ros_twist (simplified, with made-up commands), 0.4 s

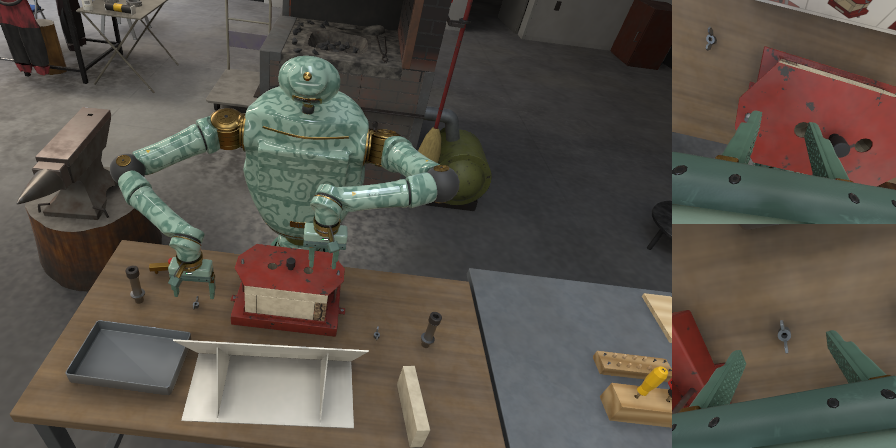R 448 -267 60, 0 0 -100, 6 -100 0, 92. L 432 95 225, 1 2 -100, 4 -100 -2, 50. Base. Camera 1342 89 1108, -78 2 -63, -6 99 10

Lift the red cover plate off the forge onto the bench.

right_twist: {linear: {x: 0.000, y: 0.000, z: 0.000}, angular: {x: 0.00, y: 0.00, z: 0.00}}
right_gripper: {position: 0.092}
left_twist: {linear: {x: -0.054, y: -0.186, z: -0.010}, angular: {x: 0.01, y: 0.00, z: -0.06}}
left_gripper: {position: 0.050}
cmd_vel: {linear: {x: 0.000, y: 0.000}, angular: {z: 0.000}}
